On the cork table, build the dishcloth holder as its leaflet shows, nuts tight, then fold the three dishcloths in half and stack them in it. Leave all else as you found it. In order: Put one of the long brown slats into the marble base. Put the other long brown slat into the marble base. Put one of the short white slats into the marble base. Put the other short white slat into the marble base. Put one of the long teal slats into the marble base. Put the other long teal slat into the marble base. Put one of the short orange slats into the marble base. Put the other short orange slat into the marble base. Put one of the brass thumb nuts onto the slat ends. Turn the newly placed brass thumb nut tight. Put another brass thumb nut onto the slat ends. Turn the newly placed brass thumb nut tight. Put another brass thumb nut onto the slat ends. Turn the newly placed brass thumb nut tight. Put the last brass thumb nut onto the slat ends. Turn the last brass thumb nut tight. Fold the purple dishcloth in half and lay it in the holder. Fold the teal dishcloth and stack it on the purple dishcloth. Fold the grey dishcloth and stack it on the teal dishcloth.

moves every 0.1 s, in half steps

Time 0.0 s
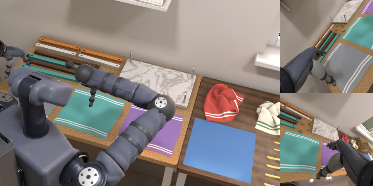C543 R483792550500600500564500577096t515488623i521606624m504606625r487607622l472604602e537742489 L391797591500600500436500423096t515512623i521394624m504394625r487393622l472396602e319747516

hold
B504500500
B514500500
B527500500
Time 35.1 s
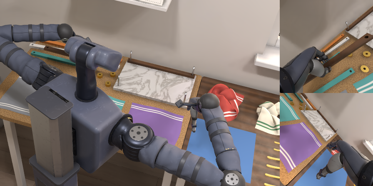C543 R577801535500600500497500600096t515488623i521606624m504606625r487607622l472604602e591767433 L455807633499600500466499406016t516469624i522438627m505438625r487438621l472443609e367760594

L579500471
L579500471t501470488r501504499
L579500471e601582575
L579500468
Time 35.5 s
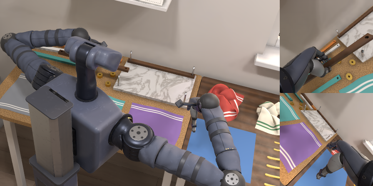C543 R577801535500600500497500600096t515488623i521606624m504606625r487607622l472604602e591767433 L472807627500600499466499406016t516469624i522438627m505438625r488438622l472443609e386780613

L579498468
L579500468e610534544
L581500469e604506537
L581500469e595488532
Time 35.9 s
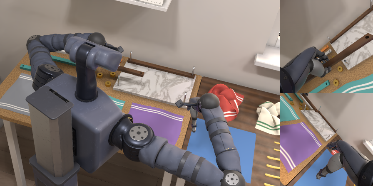C543 R577801535500600500497500600096t515488623i521606624m504606625r487607622l472604602e591767433 L490807621499600499466499406016t516469624i522438627m505438625r488438622l472443609e410787623

L579500468e590478525
L578500470e588472519
L578498470e587462513
L578498470e583460508
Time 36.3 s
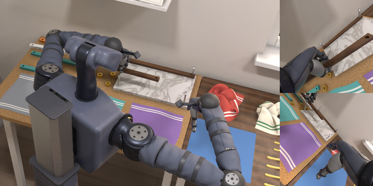C543 R577801535500600500497500600096t515488623i521606624m504606625r487607622l472604602e591767433 L507807614499600499466499406016t516469624i522438627m505438625r488438622l472443609e430780627

L579498468e583458502
L579500468e578456498
L578504470e575454493
Re498498499 L575508473e570452486
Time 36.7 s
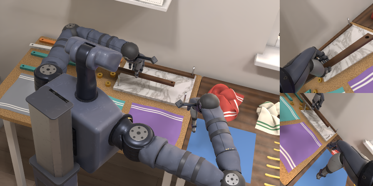C543 R577801535500600500497500600096t515488623i521606624m504606625r487607622l472604602e591767433 L524808607499600499466499406016t516469624i522438627m505438625r488438622l472443609e449771627

L567514477e561456485
L558516482e551470484
L544514486
L530510491
